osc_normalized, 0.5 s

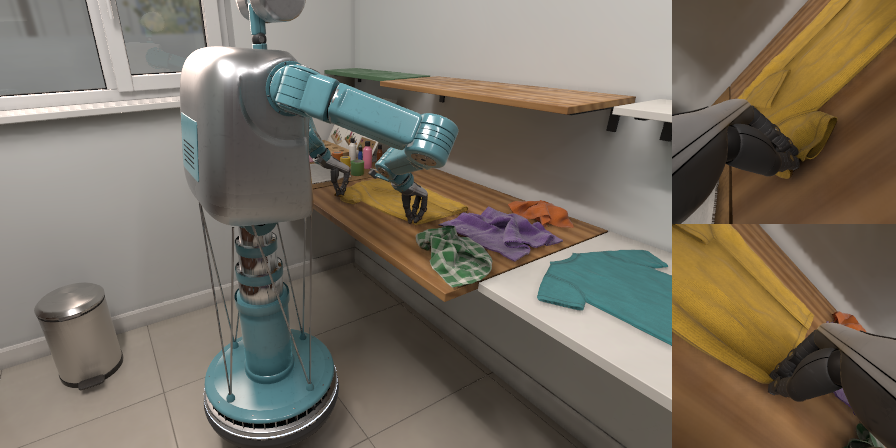R 447 -189 798, -1 0 -100, 100 0 -1, 0, tips 15 38 125, 22 50 125, 6 49 124. L 367 121 809, 0 0 -100, -100 0 0, 0, tips 15 -39 125, 22 -52 126, 4 -48 124. Base. Camera -349 -1116 1328, 45 79 -41, 87 -50 -2

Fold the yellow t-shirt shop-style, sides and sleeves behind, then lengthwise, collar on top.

[0.041, -0.001, 0.099, -0.002, 0.112, 0.001, 1.00, 0.000, 0.000, 0.000, 0.000, 0.000, 0.000, 0.000, 0.000, 0.000, 0.114, -0.001, 0.261, -0.003, 0.067, -0.001, 1.00, 0.000, 0.000, 0.000, 0.000, 0.000, 0.000, 0.000, 0.000, 0.000, 0.000, 0.000, 0.000]
